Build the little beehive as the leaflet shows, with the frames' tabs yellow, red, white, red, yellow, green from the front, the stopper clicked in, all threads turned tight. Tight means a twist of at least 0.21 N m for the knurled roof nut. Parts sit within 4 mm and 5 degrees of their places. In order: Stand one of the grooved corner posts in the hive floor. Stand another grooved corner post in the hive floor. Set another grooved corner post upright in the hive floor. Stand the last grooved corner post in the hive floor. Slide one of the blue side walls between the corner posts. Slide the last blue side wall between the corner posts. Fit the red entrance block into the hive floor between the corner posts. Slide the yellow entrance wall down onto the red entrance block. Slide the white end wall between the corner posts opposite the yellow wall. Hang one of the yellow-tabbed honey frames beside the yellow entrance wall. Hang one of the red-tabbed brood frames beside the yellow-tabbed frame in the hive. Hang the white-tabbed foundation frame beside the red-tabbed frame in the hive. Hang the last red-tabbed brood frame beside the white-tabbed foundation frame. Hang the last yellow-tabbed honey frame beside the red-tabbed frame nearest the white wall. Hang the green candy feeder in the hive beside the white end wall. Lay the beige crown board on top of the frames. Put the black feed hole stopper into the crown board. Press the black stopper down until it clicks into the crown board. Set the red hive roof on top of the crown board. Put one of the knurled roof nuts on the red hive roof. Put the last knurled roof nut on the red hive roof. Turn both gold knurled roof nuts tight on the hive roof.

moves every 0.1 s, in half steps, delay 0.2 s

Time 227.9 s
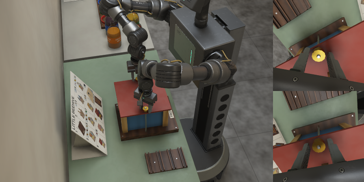C548 R488854593500600500599500513042e455758637 L497855538500600500416500553042e520748494

R502500499500452500500 L499500498500454500500
R500500500500410500500e502496499 L500500500500410500500
R500500500500388500500 L500500500500388500500
R500500500500384500500 L500500500500384500500e499504498
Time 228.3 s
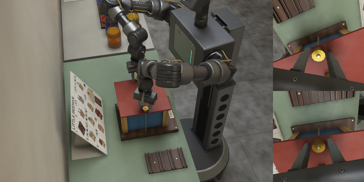C548 R488854593500600500594500534042e454758637 L497855538500600500406500534042e520748494

R502500499500382500500 L502500499500382500500
R500500500500382500500 L500500500500382500500
R500500500500382500500e502494499 L500500500500382500500e499504498
R500500500498382501500 L500500500500382500500
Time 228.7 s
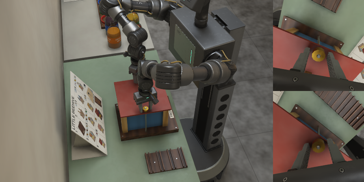C548 R488855593500600500529500596042e455758637 L497855538500600500416500446042e520750492

R500500500498382501500 L501500502500382500500
R500500500500384500500 L501500502500384500500
R500500500500382500500e504496498 L500500500500382500500e500502500
R500500500500382500500 L500500500500382500500
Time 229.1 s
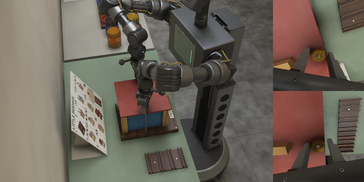C548 R488855593500600500458500591042e455757637 L497855538500600500474500403042e520751492

R500498500500382500500 L500498500500382500500
R500498500500382500500 L500498500499382498500
R500500500500384500500e502496499 L500500500499384498500e498502501
R500500500500384500500 L500502500500384500500
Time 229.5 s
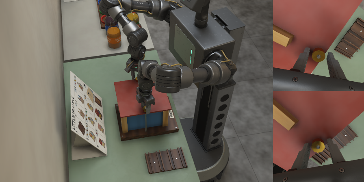C548 R488854593500600500402500519042e455757637 L497854538500600500563500422042e520752490

R501500502500382500500 L500500500498384501500
R503500501500382500500e500498500 L502500499500382500500e499504498
R502500499500384500500 L501500502500382500500
R500500500500384500500 L500500500500382500500
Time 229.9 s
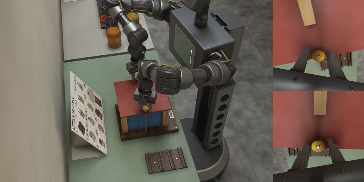C548 R488855593500600500420500440042e455757636 L497855538500600500600500494042e520753490

R500500500500382500500e499498503 L500500500500382500500
R500500500499388498500 L500498500500390500500
R500500500500428500500 L501498502500428500500
R500500500500472500500 L500500500500472500500
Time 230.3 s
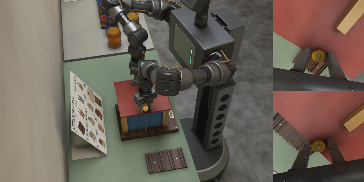C548 R488854593500600500479500402042e455757636 L497855538500600500579500562042e519754490

hold
R500500500500500500460 L500500500500500500460
R500500500500500500460 L501500502500500500460
R501500502500500500460 L501500502500500500460
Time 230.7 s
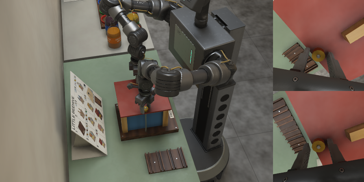C548 R488854593500600500501500400042e455757636 L497855538500600500563500577042e519755489

R501500502500502500471 L500500500500502500463
Le500494504
R501500502500500500500
R501500502500506500500 L503500501500506500500
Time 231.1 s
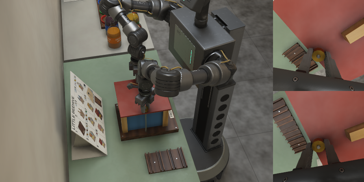C548 R488855593500600500501500400029e455757636 L497855538500600500564500577029e519754489

R501500502500546500500 L503500501500546500500
R501500502500588500500e502496499 L503500501499588498500
R500500500500612500500 L502500499499612498500
R500500500500618500500 L502500499500618500500e502492504
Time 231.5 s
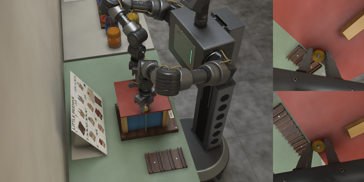C548 R488855593500600500471500404029e455757636 L497855538500600500584500555029e519754490

R500500500500618500500 L500500500500618500500
R500500500500618500500 L500500500500618500500
R500500500500618500500e501498502 L500500500500616500500e501492502
R500500500500616500500 L500500500500616500500
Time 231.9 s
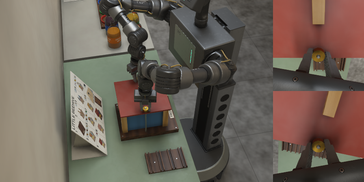C548 R488855593500600500409500458029e455757636 L497855538500600500597500474029e519753490

R500500500500616500500 L500500500500618500500
R500500500500618500500 L500500500500618500500e500494504
R500500500500618500500 L500500500500618500500
R500500500500618500500e500500500 L500500500500618500500
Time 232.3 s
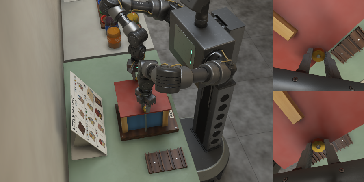C548 R488855593500600500408500539029e455757636 L497855538500600500546500411029e520752491

R498500501500616500500 L500500500500616500500
R498500501500616500500e501498502 L500500500500616500500e499492507
R498500501500618500500 L501500502500618500500
R498500501500618500500 L501500502500618500500
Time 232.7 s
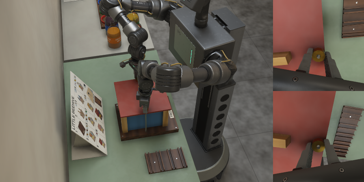C548 R488855593500600500466500594029e455758636 L497855538500600500465500406029e520751492

R498500501500620500500e501500502 L501500502500618500500e501494506
R498500501500618500500 L501500502500618500500
R498500501500618500500 L501500502500618500500
R498500501500618500500 L501500502500618500500e500494504
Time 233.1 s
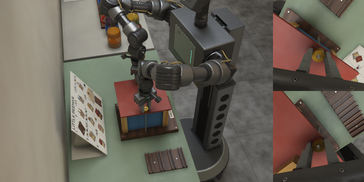C548 R488855593500600500547500588029e455758636 L497855538500600500407500463029e520749493

R498500501500616500500 L501500502500616500500
R499500503500610500500e501494502 L501500502500610500500
R499500503500572500500 L501500502500572500500
R499500503500528500500 L501500502500530500500
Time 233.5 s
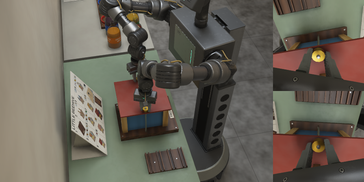C548 R488855593500600500594500534029e454759636 L497855538500600500406500534029e520749493

hold
hold
R499500503500500500514 L501500502500498500514
hold
hold
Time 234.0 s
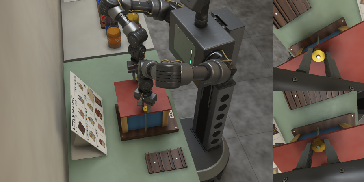C548 R488855593500600500599500513029e455758636 L497855538500600500416500554029e520748493

hold
R502498499500492500500 L500500500500492500500
R502498499500454500500 L500500500500454500500
R500500500500410500500 L500498500500412500500e501500497
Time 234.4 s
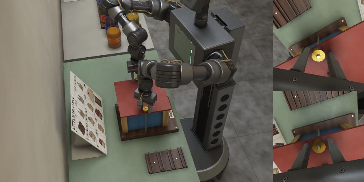C548 R488855593500600500599500513043e455758637 L497855538500600500415500553043e520749493

R500500500500388500500 L500498500500388500500
R500500500500384500500 L500500500500384500500e501502497
R500500500500382500500 L500500500500382500500
R500500500500382500500e502496499 L502500499500382500500
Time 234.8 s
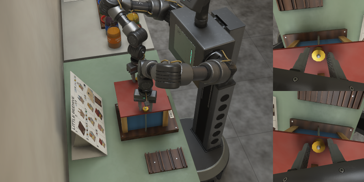C548 R488855593500600500573500568043e455758637 L497855538500600500400500495043e520749493

R500500500500382500500 L502500499500382500500
R500500500498382501500 L500500500500382500500e499504498
R500500500498382501500 L500500500500382500500
R500500500500382500500 L500500500500382500500
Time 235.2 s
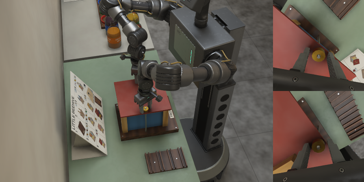C548 R488855593500600500498500600043e455758637 L497855538500600500437500422043e520751492

R500500500500384500500e503494496 L501500502500384500500e498504501
R500500500500382500500 L500500500500382500500
R501498502498382501500 L500500500500384500500
R501500502500382500500 L500500500499382498500e499504498
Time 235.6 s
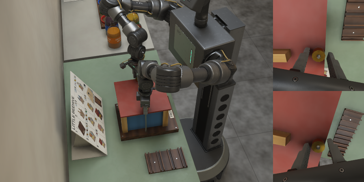C548 R488855593500600500425500566043e455757636 L497855538500600500515500401043e520751491

R500500500500382500500 L500500500499382498500
R500500500500382500500e504496498 L500500500500382500500
R500500500500382500500 L500500500500382500500
R502500499500382500500 L500500500500382500500e498502501
